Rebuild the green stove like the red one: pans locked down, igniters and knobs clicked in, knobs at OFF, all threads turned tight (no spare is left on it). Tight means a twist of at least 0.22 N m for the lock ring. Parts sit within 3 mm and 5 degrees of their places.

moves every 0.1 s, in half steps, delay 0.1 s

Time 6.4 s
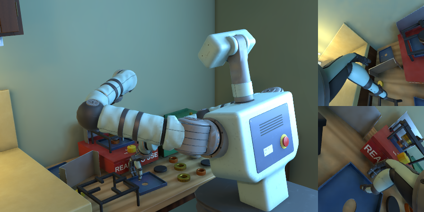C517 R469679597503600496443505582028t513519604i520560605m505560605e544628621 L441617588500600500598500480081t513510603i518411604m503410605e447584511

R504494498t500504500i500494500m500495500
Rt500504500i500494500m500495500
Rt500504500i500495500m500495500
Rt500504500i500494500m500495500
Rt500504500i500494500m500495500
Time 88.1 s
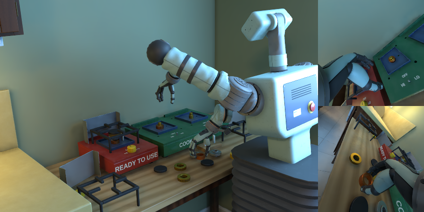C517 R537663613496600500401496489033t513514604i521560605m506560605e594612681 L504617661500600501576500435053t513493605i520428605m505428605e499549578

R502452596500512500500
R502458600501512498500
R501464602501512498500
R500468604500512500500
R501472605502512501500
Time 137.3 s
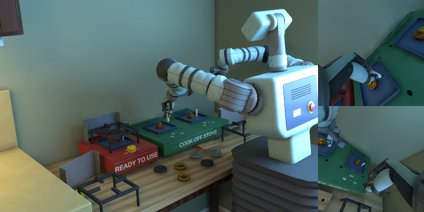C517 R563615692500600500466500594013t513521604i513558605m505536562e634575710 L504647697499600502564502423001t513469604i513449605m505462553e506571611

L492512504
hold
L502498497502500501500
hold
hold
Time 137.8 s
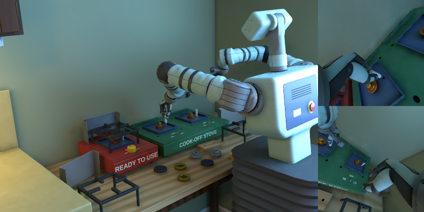C517 R564615692500600500466500594013t513521604i513558605m505536562e634575710 L502649698498600503564503423001t513469604i513449605m505462553e506574612

L504502498502500501500
L505508496503500502500
L502508497
L501504498
L502504497
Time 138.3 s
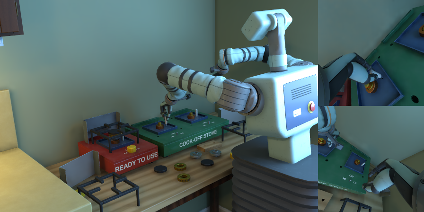C517 R564615692500600500466500594013t513521604i513558605m505536562e634575710 L503651698497600504564505423001t513469604i513449605m505462553e506575612

L502504497
L501502498
L501502498
hold
hold
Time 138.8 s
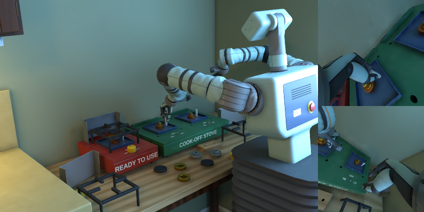C517 R564615692500600500466500594013t513521604i513558605m505536562e634575710 L503653698497600504564505423001t513469604i513449605m505462553e506576612

hold
L501502498t502485494i503516494
L501508498t503481492i504519492
L501512496i504520492
L501514496
L502518497i504520491
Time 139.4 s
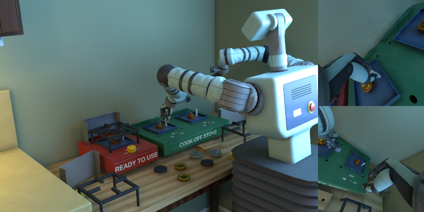C517 R564615692500600500466500594013t513521604i513558605m505536562e634575710 L503655698497600504564505423000t513468604i513450605m505462553e506577613

L501522498
L501520498
Lt502481492
L501520498
hold
hold
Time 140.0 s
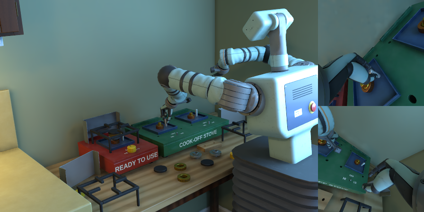C517 R564615691500600500466500594013t513521604i513558605m505536562e634575710 L503655698497600505564506423000t513468604i513450605m505462553e506579613

L499510497
L499504497
L501500498
R501496498 L502496497
L502492497
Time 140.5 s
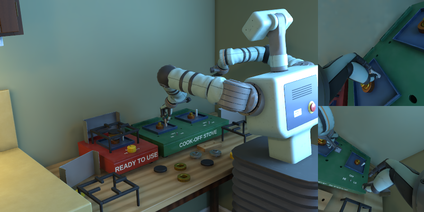C517 R564615692500600500466500594013t513521604i513558605m505536562e634575710 L503655698497600504564505423000t513468604i513450605m505462553e506578613

L501492498
hold
L502492497
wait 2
L502496497t501489497i502510497
L502498497t500499500i500500501
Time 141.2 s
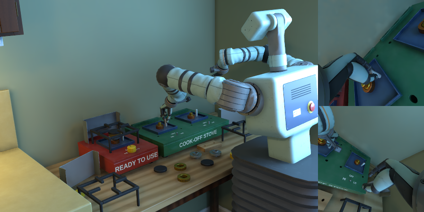C517 R564615692500600500466500594013t513521604i513558605m505536562e635575710 L502654698497600504564505423000t513468604i513450605m505462553e506577612

Lt500501500i500499500
L501496498t500502499i500499499
L501486498t500502500i500499499
L501472498t500503500i500498500
L502460497t500508500i499494500m500501504
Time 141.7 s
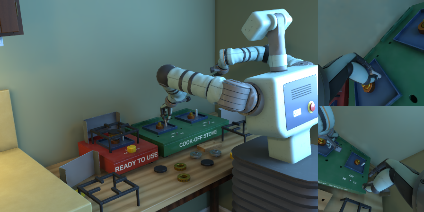C517 R564615692500600500466500594013t513521604i513558605m505536562e635575710 L503653698497600504564505423004t512471604i513447605m505462553e506577612

L502454497m500501503e503472495
L502460497i499497500m500500505
L501470498m500500505
L501484498m500499504
Li500501500m500500502
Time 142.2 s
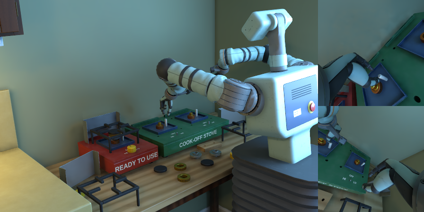C517 R564615692500600500466500594013t513521604i513558605m505536562e635575710 L503644698497600504564505423013t512478604i512442605m505463558e506571611

Lm500500502
hold
Lm500501502
Lt500504501i501495501m500501505
Lt500513502i501486502m499498518
Lt500524501i503478501m498480536
Lt501527499i505475499m498459539
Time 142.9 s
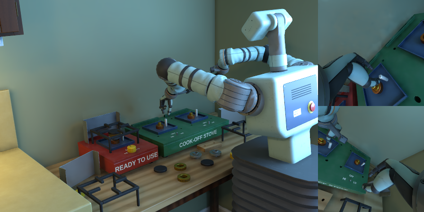C517 R564615692500600500466500594013t513521604i513558605m505536562e635575710 L503643698497600504564505423019t512483605i513437606m505464567e506570610

Lt501520497i505482497m501450525
Li505490498m502466508
Lt500504499m502481500
hold
hold
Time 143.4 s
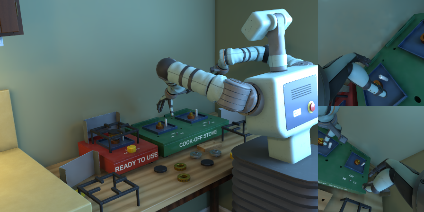C517 R564615692500600500466500594013t513521604i513558605m505536562e635575710 L503643698497600504564505423081t513509603i519411604m505414605e506570610

L497484491500496500500t500493501i500502501m500503500
L489472480500492500500t500490501i500508501m500510500
L473468455500484500500t500495501i500505501m500501500
L456466426500474500500t500490501i500504501m500503500
L444470408500468500500t500498500i500502500m500503500
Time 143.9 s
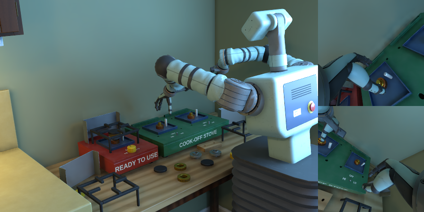C517 R564615692500600500466500594013t513521604i513558605m505536562e635575710 L499639693497600504569505428073t513502605i520417606m505417605e504566606

L438478400500466500500i500504500e475470434
L434486397498466499500m500504500e478472432
L436490396498464499500t500499500i500499500m500501500
L436494396497464501500t500489501i500503501m500505500
L436496396497464501500t499500500i500501500m500501500
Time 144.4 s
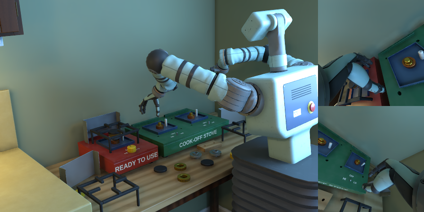C517 R564615692500600500466500594013t513521604i513558605m505536562e635575710 L482634667496600504588505453067t513500605i520420606m505420605e497558587

L434498394498464499500t500496500i500502500m500503500
L434500394498464499500t500505499i500500499m500499500
L434504394497464501500e493502439
L436506396499464502500e496502442
L437506397500466500500e494516438
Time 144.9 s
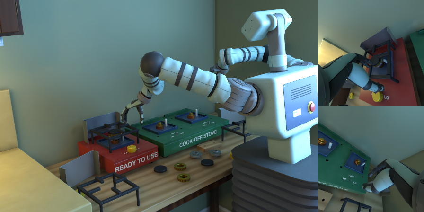C517 R564615692500600500466500594013t513521604i513558605m505536562e635575710 L463635639496600502599504484063t513498605i520422606m505422605e493558567

L437508397498466499500e493528439
L436512396497464501500t500501500e498520450
L436512398499464502500e501514460
L437514401499466502500e499524463
L438518400499466502500e498530464
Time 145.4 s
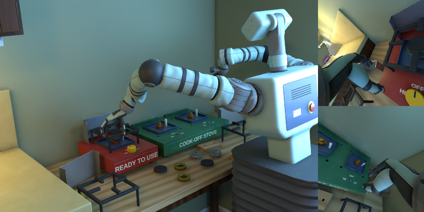C517 R563615691500600500466500594013t513521604i513558605m505536562e635575710 L445638610496600500598504518065t513500604i520422605m505422605e492562550

L439520401500466500500e500520476
L439524401500466500500
L440530403499466502500
L443536406499466502500
L448544416499468502500
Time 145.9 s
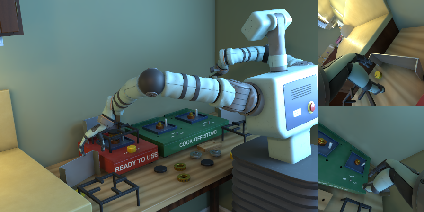C517 R563615691500600500466500594013t513521604i513558605m505536562e635575710 L427646583497600499587503549065t513500604i520422605m505422605e492568543

L456552429499472502500
L471562451499478502500
L485568473500484500500
L495554489
L501532498
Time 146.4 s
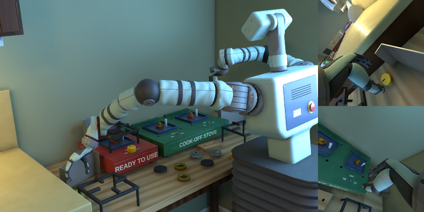C517 R563615691500600500466500594013t513521604i513558605m505536562e635575710 L416662566498600498573503569065t513500604i520422605m505422605e488579549

L504514501
hold
hold
hold
hold
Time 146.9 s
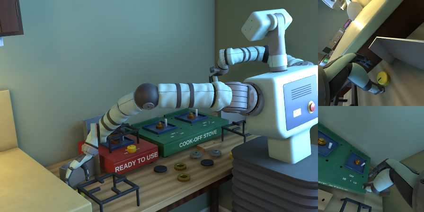C517 R563615691500600500466500594013t513521604i513558605m505536562e635575710 L415668565498600498572503569065t513500604i520422605m505422605e487582551

hold
L503494502
L505494503
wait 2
L503494499
hold
L503504499t500494500i500505500m500505500
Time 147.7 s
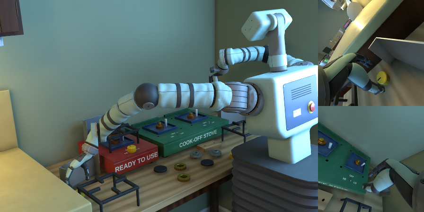C517 R563615692500600500466500594013t513521604i513558605m505536562e635575710 L415667566498600498572503569065t513500604i520422605m505422605e487581551

L504520498
L504530498i500505500m500505500
L506536499t500495500i500505500m500505500
L503532499t500495500i500505500m500505500
L503522499t500495500i500505500m500505500
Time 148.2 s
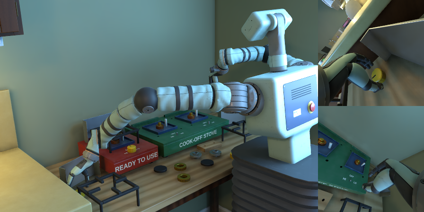C517 R563615692500600500466500594013t513521604i513558605m505536562e635575710 L416675566498600498572503569052t513493604i520429605m505428605e487586554

L504510501t500495500i500505500m500505500
L504502501t500495500i500505500m500505500
Li500505500m500505500
Lt500496500i500505500m500505500
Lt500496500i500505500m500505500
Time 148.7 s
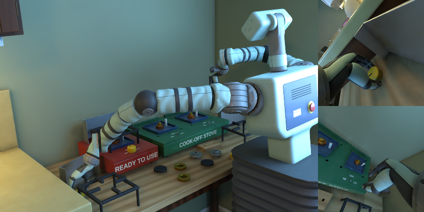C517 R563615692500600500466500594013t513521604i513558605m505536562e635575710 L416678566498600498572503569038t513486604i520436605m505436605e486589555

Lt500496500i500505500m500505500
Lt500501500i501500500m500503500
Lt501486497i499506498m500506497
Lt502470491i498513496m500513495
Lt504460484i498519494m499518492
Lt503465487i498517495m499516494
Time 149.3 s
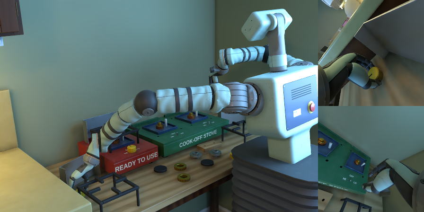C517 R563615692500600500466500594013t513521604i513558605m505536562e635575710 L416678566498600498572503569031t513484604i520440605m505440605e486589555

Lt502473491i499515496m500513495
Lm500513496
hold
hold
L503486499
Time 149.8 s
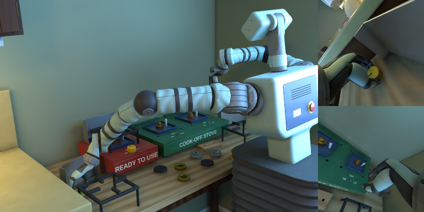C517 R563615692500600500466500594013t513521604i513558605m505536562e635575710 L416678566498600498572503569029t513482604i520440605m505441605e486589555

L504476501499504502500
L507468505499510502500
L510460510500516500500
L520454516500524500500
L529450525500532500500
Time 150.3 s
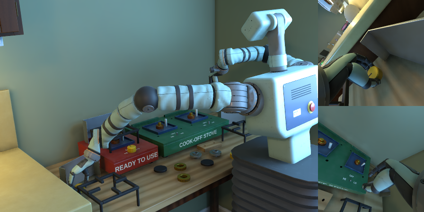C517 R563615692500600500466500594013t513521604i513558605m505536562e635575710 L416672567497600497577504563029t513482604i521440605m505441605e487583551

L535450534500538500500t503471490i498516496m500514495
L542454541501542498500t503468488i497518495m500515494
L549458548501546498500t504465485i497519494m500517493
L557460555500550500500t504463484i497520494m500518493
L564462563500558500500
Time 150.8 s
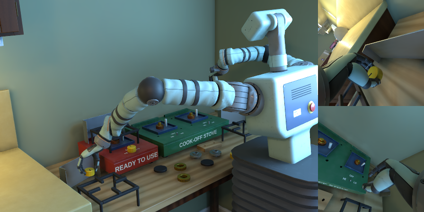C517 R563615692500600500466500594013t513521604i513558605m505536562e635575710 L426660577496600499595504531029t513482604i520440605m505441605e492574539

L569464569501562498500
L573466574501564498500
L576470573501566498500
L576474576501568498500
L576476576501568498500
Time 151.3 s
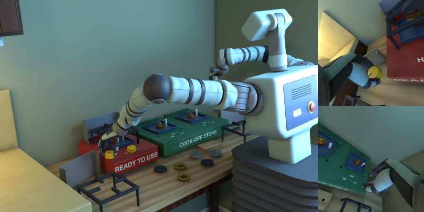C517 R563615692500600500466500594013t513521604i513558605m505536562e635575710 L445651596496600501596504473029t513482604i520440605m506441605e496570530

L575480575501566498500
L576482576501566498500e491490523
L578484577501568498500
L577486579501568498500
L575490575500566500500
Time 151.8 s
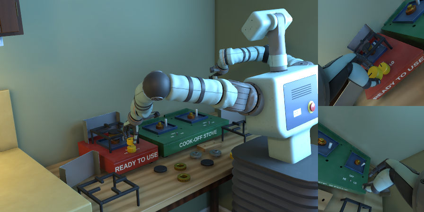C517 R563615692500600500466500594013t513521604i513558605m505536562e635575710 L466646617497600503560504420029t513482604i520440605m506441605e495568533

L573490574500564500500
L568492571501560498500
L566494567501556498500
L568496568501556498500
L569498569501558498500
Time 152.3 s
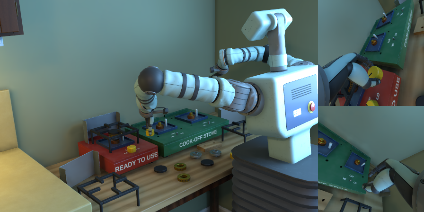C517 R563615692500600500466500594013t513521604i513558605m505536562e634575710 L485645636499600504506504400029t513482604i520440605m506441605e491567547

L573500571500562500500
L575502575500566500500t504466486i498519494m498517493e487540590
L575508575500566500500t505465485e493544599
L573512571503562499500t505463484i497520494m498518492e500552597
L560516558503550499500
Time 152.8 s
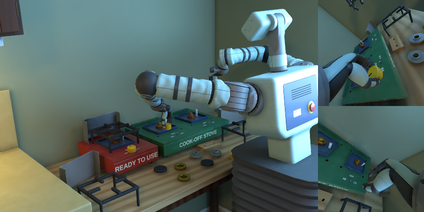C517 R563615692500600500466500594013t513521604i513558605m505536562e634575710 L505646657502600502448503415028t513482604i521440605m505441605e488576569

L545520540500538500500
L529520522500526500500
L513516509502516501500
L504508501t502466486i499519494m501515494
L503500499t500473491i500516496m502512496
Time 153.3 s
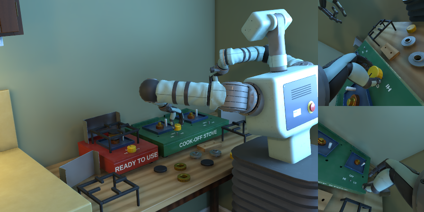C517 R564615692500600500466500594013t513521604i513558605m505536562e634575710 L515652667503600502423504437028t515482604i519440605m503442605e489586584

Lt500474491i499515496m502511496
hold
Lt500473491i498515496
hold
L499498497
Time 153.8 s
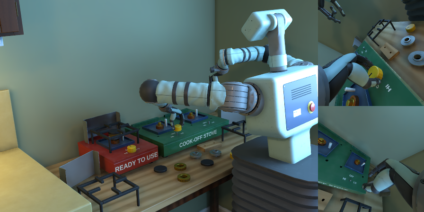C517 R564615692500600500466500594013t513521604i513558605m505536562e635575710 L515652667503600502422504437029t514482604i520440605m505441605e489586584

hold
hold
hold
L501504498
L501512498
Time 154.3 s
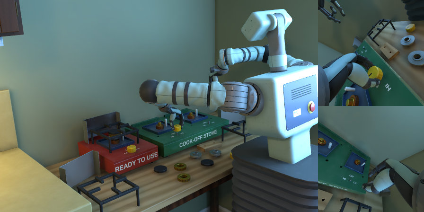C517 R564615692500600500466500594013t513521604i513558605m505536562e635575710 L515652667503600502422504437029t512482604i520440605m506441605e489586584

L501512498500502500500
L501510498
L501510498
L503510499t503473491
L504510498
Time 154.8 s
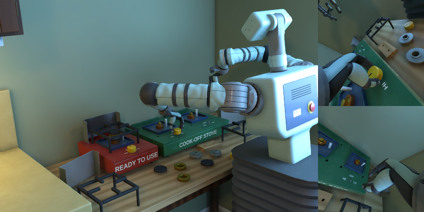C517 R564615692500600500466500594013t513521604i513558605m505536562e634575710 L515657667503600502422504438029t512482604i520440605m506441605e489589585

L502506497
L501502498
Lt504470489i498517495m499515495
Lt504471490m499514495
Lt504473491i498515496m499513495
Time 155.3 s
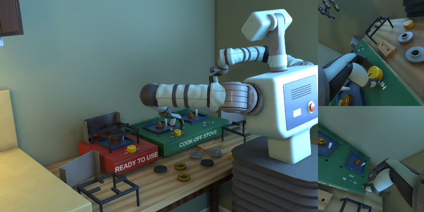C517 R564615692500600500466500594013t513521604i513558605m505536562e635575710 L515658667503600502422504438029t512482604i520440605m505441605e490590585

hold
L501500498
L501504498500502500500
L502510497t504471490i498516495
L502516497t504468488i498518495m500515495
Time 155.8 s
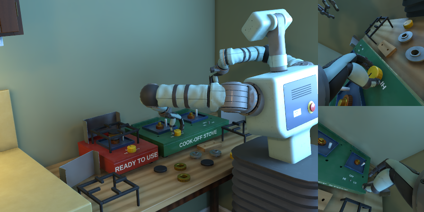C517 R564615692500600500466500594013t513521604i513558605m505536562e635575710 L515659667503600502421504438029t513482604i520440605m505441605e490590585

L502522497t505465486i498519494m500517494e503510509
L502526497t504463484i498519494m500518493
L502526497
hold
hold
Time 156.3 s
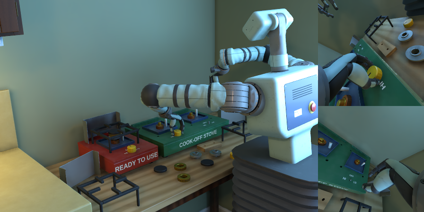C517 R564615691500600500466500594013t513521604i513558605m505536562e634575710 L515660667503600503422504438027t512482604i521442605m505442604e490591586

hold
L501514496
L501506496
L501500496
L502496494
L503494495
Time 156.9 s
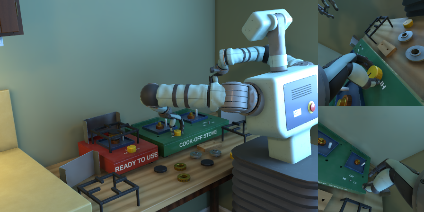C517 R564615692500600500466500594013t513521604i513558605m505536562e634575710 L515659667503600502421504438027t512481604i521441605m505442605e490590586

L503492495
hold
hold
L502494497500512500500
L502498497500520500500
L503498495500516500500
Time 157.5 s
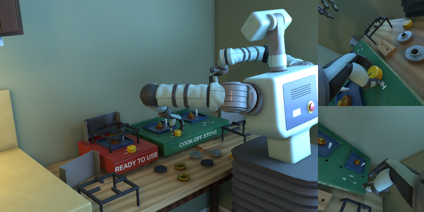C517 R564615692500600500466500594013t513521604i513558605m505536562e635575710 L515659667503600502419504441027t512481604i521441605m505442605e490591586

L503498495
hold
hold
L502496497500500500500
hold
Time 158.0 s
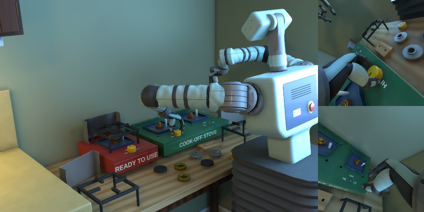C517 R564615692500600500466500594013t513521604i513558605m505536562e635575710 L515659667503600502416504446027t513481604i521441605m505442605e490592587

hold
Lt503464484m499518492
Lt501477493i498512497m500511496
Lt500496500i500502500m500502500
L503498495t500501500i500499500m500499500e501510503
L503498495499502502500t500501500i500499500m500499500e502510501
Lt500501500i500498500m500498500
Lt501502500i500498500m501498500
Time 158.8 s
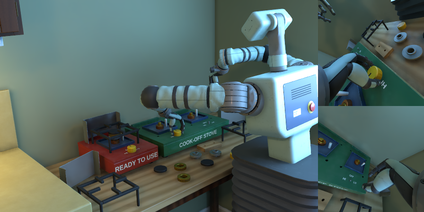C517 R564615692500600500466500594013t513521604i513558605m505536562e635575710 L515659667503600502416503447032t512484604i521439605m505440605e490592587

Lt501507500i500493500m501493500
Lt501510500i500490500m501487500
Lt500507500i499493500m500489500
Lt500503500m500496500
hold
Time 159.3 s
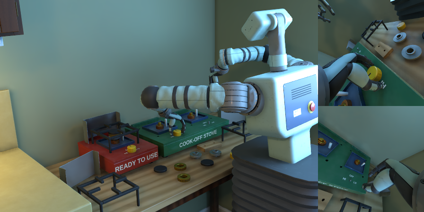C517 R564615692500600500466500594013t513521604i513558605m505536562e635575710 L515659667503600501415503447052t513493605i520429605m506427605e490593587

hold
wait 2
L501492498t500499500e500508500
L501480498
L501464498
L503444499
